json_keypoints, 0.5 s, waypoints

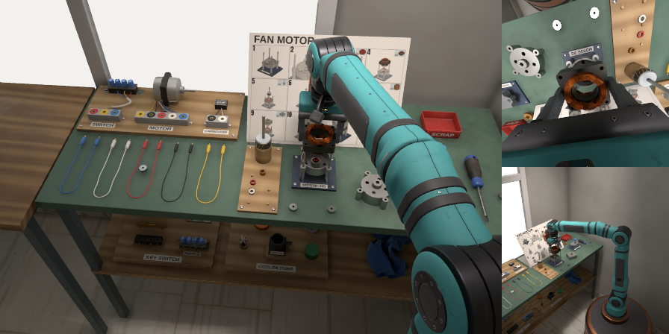R 529 382 140, 0 0 -100, -40 92 0, 78. Camera -212 151 882, 58 33 -75, 49 -87 -1
{"arm": {"points": [529.6, 382.2, 259.8, 548.7, 337.2, 139.8, 509.9, 426.9, 139.8]}}

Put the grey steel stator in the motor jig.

{"arm": {"points": [529.3, 382.0, 201.0, 546.4, 341.7, 81.0, 511.5, 422.1, 81.1]}}
